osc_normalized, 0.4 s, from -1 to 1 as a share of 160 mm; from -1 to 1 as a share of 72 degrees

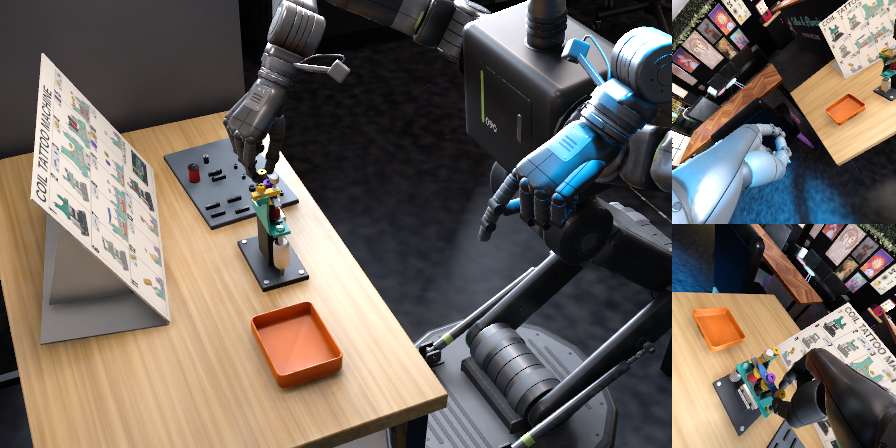R 540 -25 1017, -1 0 -100, 91 41 -1, 5, tips 16 33 124, 16 61 125, 7 45 63, -10 41 57, -22 42 51. L 361 416 1163, 0 0 -100, -100 0 0, 0, tips 33 -78 95, 28 -110 121, 6 -40 64, -10 -38 59, -22 -38 54. Base. Camera 916 1040 1798, -34 -71 -62, -90 43 0

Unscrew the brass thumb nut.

[-0.003, -0.001, 0.001, -0.002, -0.006, -0.628, 0.91, 0.000, 0.000, 0.000, 0.000, 0.000, 0.000, 0.000, 0.000, 0.000, 0.000, 0.000, 0.000, 0.000, 0.000, 0.000, -0.002, 0.001, 0.001, 0.000, 0.000, 0.000, 1.00, 0.000, 0.000, 0.000, 0.000, 0.000, 0.000, 0.000, 0.000, 0.000, 0.000, 0.000, 0.000, 0.000, 0.000, 0.000, 0.000, 0.000, 0.000]
